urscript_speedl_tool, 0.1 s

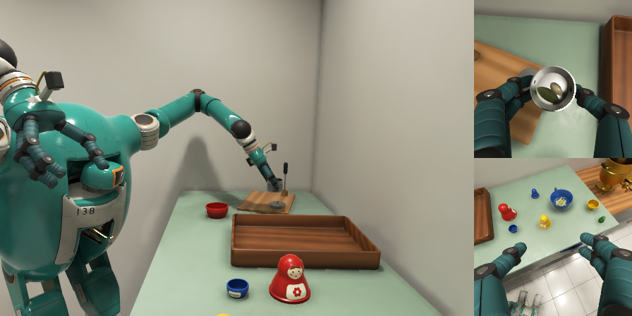R -246 100 502, 67 71 -21, -31 1 -95, 79, tips 0 -49 145, 12 47 147, -12 47 147. L 143 282 1186, 54 84 4, 7 0 -100, 50, tips 0 34 145, 12 -34 146, -12 -33 147. Base. Camera 404, 0 16 99, 100 -2 0

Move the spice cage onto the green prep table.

speedl(in_tool([0.000, 0.000, 0.000, 0.00, 0.00, 0.00]), a=5) # right
rq_move(94) # right
set_thumb([0.000, 0.000, 0.000]) # right
set_index([0.000, 0.000, 0.000]) # right
set_middle([0.000, 0.000, 0.000]) # right
speedl(in_tool([-0.045, 0.289, -0.029, -0.33, 0.01, 0.46]), a=5) # left
rq_move(182) # left
set_thumb([0.000, 0.000, 0.000]) # left
set_index([0.000, 0.000, 0.000]) # left
set_middle([0.000, 0.000, 0.000]) # left
set_base([0.000, 0.000, 0.00])
